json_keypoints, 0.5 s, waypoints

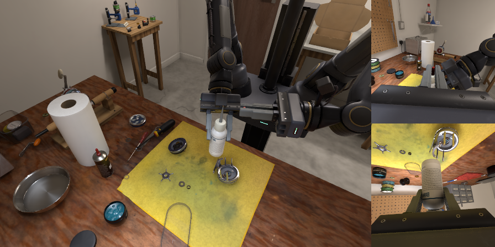R 535 0 168, 70 40 -59, -50 87 0, 43. L 514 48 273, 34 -94 -9, -94 -34 0, 7. Base. Camera 913 147 594, -60 -41 -69, -56 83 0
{"right": {"points": [450.6, -48.3, 238.7, 550.7, -27.9, 168.2, 519.3, 27.1, 168.1]}, "left": {"points": [473.7, 160.7, 283.2, 501.3, 43.6, 272.9, 526.8, 52.7, 273.0]}, "base": [0.0, 0.0, 0.000]}

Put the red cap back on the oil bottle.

{"right": {"points": [451.0, -48.6, 239.2, 549.3, -25.8, 168.2, 520.9, 24.0, 167.9]}, "left": {"points": [489.1, 121.1, 303.9, 517.6, 4.4, 292.1, 541.7, 13.0, 293.0]}, "base": [0.0, 0.1, 0.000]}
